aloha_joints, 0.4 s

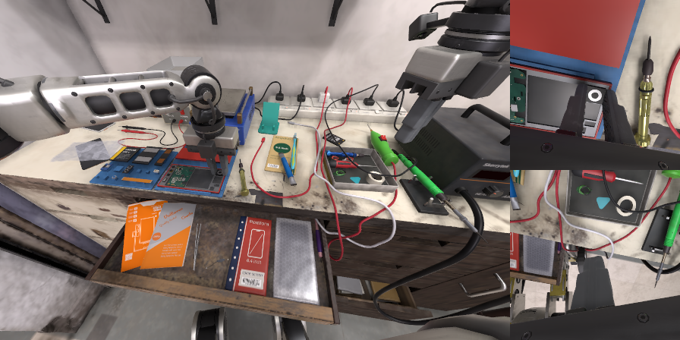R joints 139 70 -110 118 -64 105 39, 330 -300 271, 0 0 -100, 17 -98 0, 0. L joints 95 20 -94 91 -85 86 54, 451 38 112, 1 -1 -100, -28 -96 1, 19. Torso joints 228. Base. Head -8 45. Camera 121 -11 431, 70 -10 -71, -14 -99 0
[1.660, 0.350, -1.649, 1.589, -1.489, 1.508, 0.946, 0.18, 2.423, 1.217, -1.926, 2.058, -1.108, 1.836, 0.676, 0.00, 0.228, 0.000, 0.000, 0.000, -0.139, 0.785]

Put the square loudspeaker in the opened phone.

[1.660, 0.349, -1.649, 1.589, -1.489, 1.508, 0.947, 0.21, 2.423, 1.217, -1.926, 2.058, -1.108, 1.836, 0.676, 0.00, 0.228, 0.000, 0.000, 0.000, -0.139, 0.785]
